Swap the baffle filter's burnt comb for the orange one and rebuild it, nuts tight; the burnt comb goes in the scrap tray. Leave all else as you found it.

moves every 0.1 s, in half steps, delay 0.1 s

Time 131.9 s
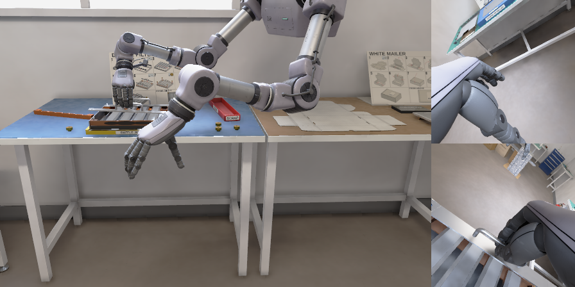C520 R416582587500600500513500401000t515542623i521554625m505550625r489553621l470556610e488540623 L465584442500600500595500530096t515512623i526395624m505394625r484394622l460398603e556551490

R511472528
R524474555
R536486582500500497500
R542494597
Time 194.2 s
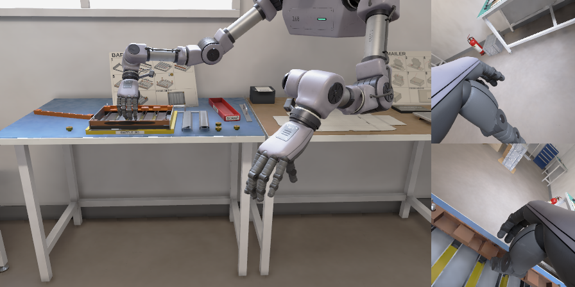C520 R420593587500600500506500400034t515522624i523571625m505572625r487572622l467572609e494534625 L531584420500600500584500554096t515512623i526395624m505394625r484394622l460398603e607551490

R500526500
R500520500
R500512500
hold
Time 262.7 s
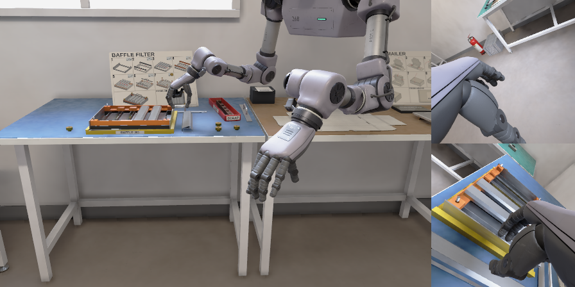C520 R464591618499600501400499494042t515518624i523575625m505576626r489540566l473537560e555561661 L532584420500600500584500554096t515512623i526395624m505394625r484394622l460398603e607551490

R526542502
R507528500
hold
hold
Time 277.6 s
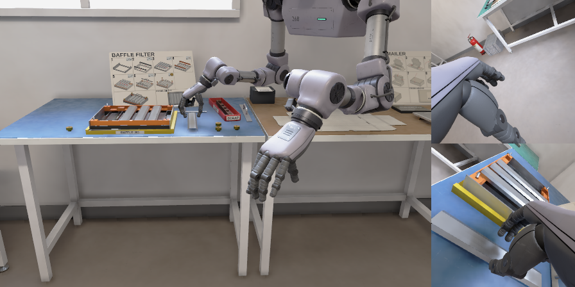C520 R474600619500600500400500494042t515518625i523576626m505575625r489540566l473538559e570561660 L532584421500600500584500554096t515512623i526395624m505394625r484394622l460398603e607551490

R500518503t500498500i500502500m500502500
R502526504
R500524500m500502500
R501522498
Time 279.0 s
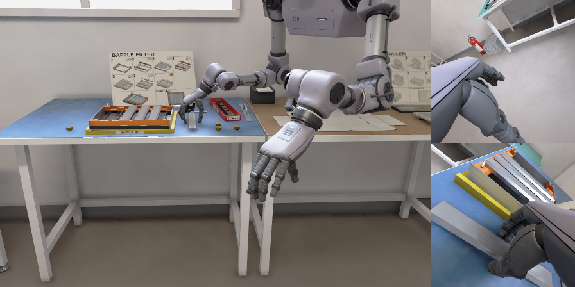C520 R474606619500600500400500493042t515516625i523573626m505573625r489540566l473538559e571561660 L532584421500600500584500554096t515512623i526395624m505394625r484394622l460398603e607551490

Ri499493500m500494500
R502504501500500500500t500503499i499492499m500500499
Rt500506499i500496499m500498499
Rt500511498i500495498m500496498r500501499l500500499
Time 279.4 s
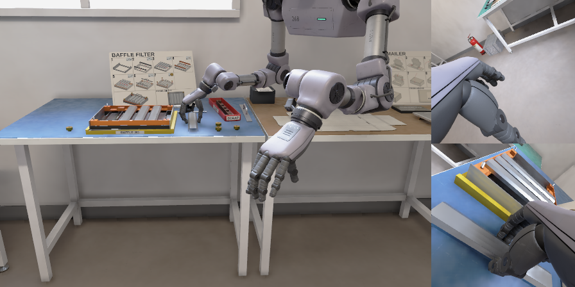C520 R474606619500600500400500492037t515517625i522569626m505570625r489540566l473538559e571561660 L531584420500600500584500554096t515512623i526395624m505394625r484394622l460398603e607551490

Rt501516497i499493498m500493498r500500497l500500497
R503500500t501517497i499492498
R502490501t501516497i499491498r500500497
R500472500t501515497r500500497l500500498
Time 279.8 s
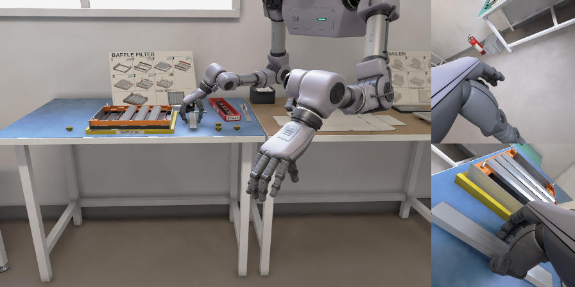C520 R475606619500600500400500492035t515519625i522569626m505569625r489540563l473538557e571561660 L532584420500600500584500554096t515512623i526395624m505394625r484394622l460398603e607551490

R497452500m500493498l500500498
R486436499r500500497l500500498
R467424498l500501498
R441428496498500499500r500501497l500501498
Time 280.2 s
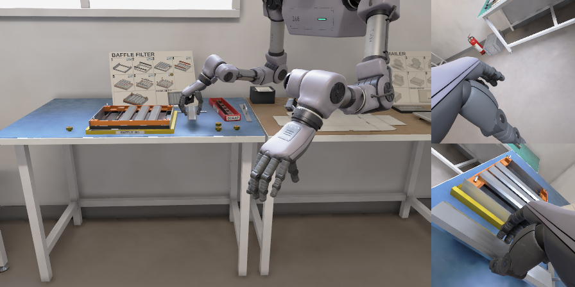C520 R473596619500600500400500492035t515519625i522569626m505569625r489540559l473538554e568560662 L532584420500600500584500554096t515512623i526395624m505394625r484394622l460398603e607551490

R418440493
R403462492498502499500l500501498
R399476492497502500500r500501499
R394486491497502500500
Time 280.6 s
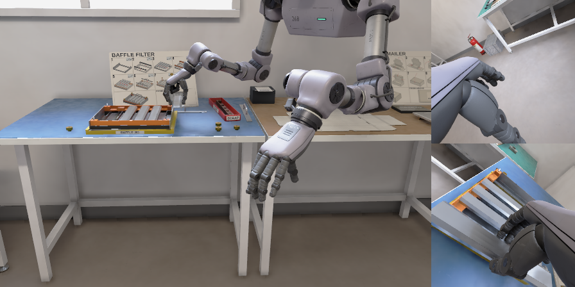C520 R455585618501600498400500493035t515519625i522569626m505569625r488541557l473539552e549559664 L532584421500600500584500554096t515512623i526395624m505394625r484394622l460398603e607551490

R393492492497500500500
R396496492497500500500r500501499l500501499
R394500491
R394500491499502502500
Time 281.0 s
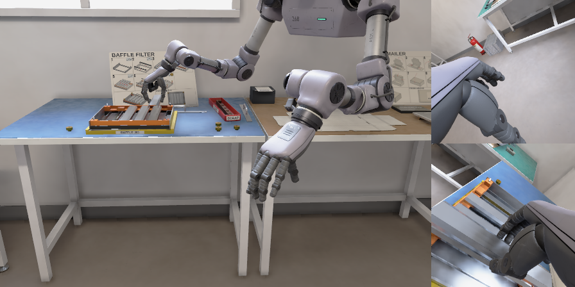C520 R433583616501600496400501493035t515519625i522569626m505569625r488542556l472540551e529556657 L532584421500600500584500554096t515512623i526395624m505394625r484394622l460398603e607551490

R393500490496502502500
R393500490
R396502492
R402508491499502502500
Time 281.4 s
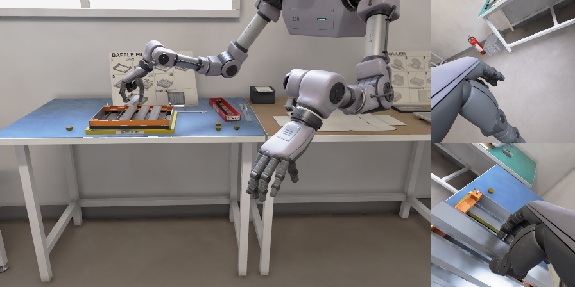C520 R411583614501600494400501494035t515519625i522569626m505569625r488543556l472540550e513551645 L532584421500600500584500554096t515512623i526395624m505394625r484394622l460398603e607551490

R412518491
R439526492
R471534496500500503500
R492530497
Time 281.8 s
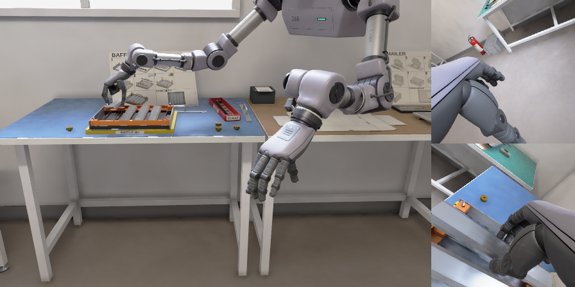C520 R394587613502600493400501495035t515519624i522569626m505569625r488543556l472540550e499541633 L531584420500600500584500554096t515512623i526395624m505394625r484394622l460398603e607551490

R501518498
hold
hold
hold
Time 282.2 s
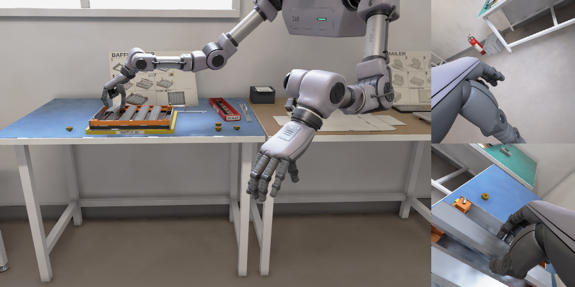C520 R394590613501600493400500495035t515519624i522569626m505569625r488543556l472540550e498540631 L532584420500600500584500554096t515512623i526395624m505394625r484394622l460398603e607551490

R500502500500500503500
R496502499502502504500
R496506499502502504500
R497508498t503515497
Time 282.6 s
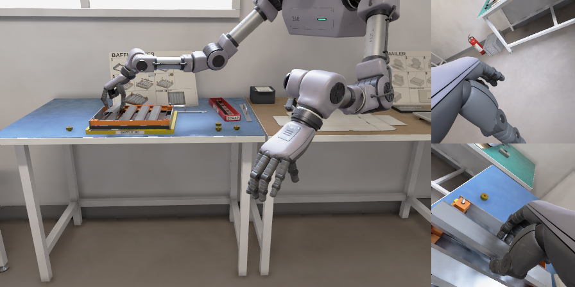C520 R394590613499600494400499496035t515519624i522569626m505569625r488543556l472540550e499541631 L532584421500600500584500554096t515512623i526395624m505394625r484394622l460398603e607551490

R500512500
R500512500
R499512502
R499510504
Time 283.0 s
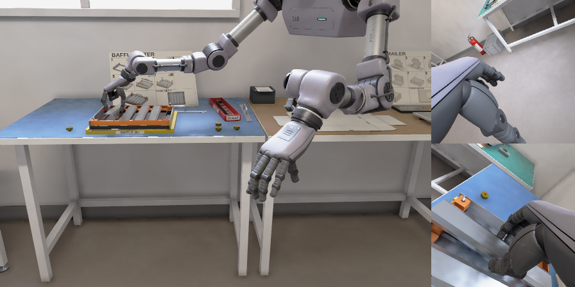C520 R393593613498600494400498496035t516519624i522569626m505569625r488543556l472540550e499541630 L532584421500600500584500554096t515512623i526395624m505394625r484394622l460398603e607551490

R499508504t500515497
R501510506502500501500
R500510503504500501500
R500512500506500499500
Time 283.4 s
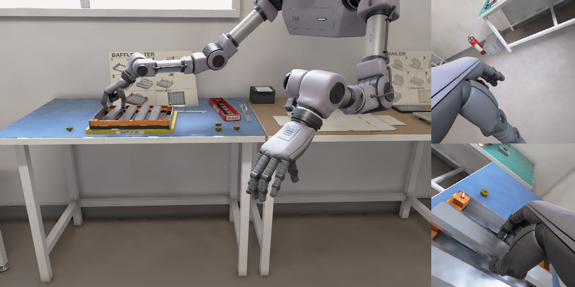C520 R393595614498600495400497496035t515519624i522569626m505569625r488543556l472540550e499541630 L532584421500600500584500554096t515512623i526395624m505394625r484394622l460398603e607551490

R500510497507500500500
R499510494509500502500
R501506496507500500500
hold
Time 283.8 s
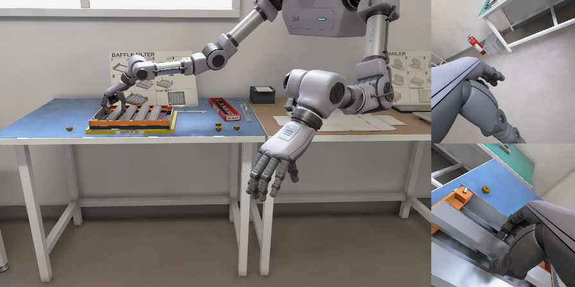C520 R393597613497600500400497496035t515519624i522569626m505569625r488543556l472540550e499540628 L532584421500600500584500554096t515512623i526395624m505394625r484394622l460398603e607551490

R500500500
hold
Rt502514498i499493498m500494498
Rt501506499i500497499m500497499
Rt500499500i500501500m500501500
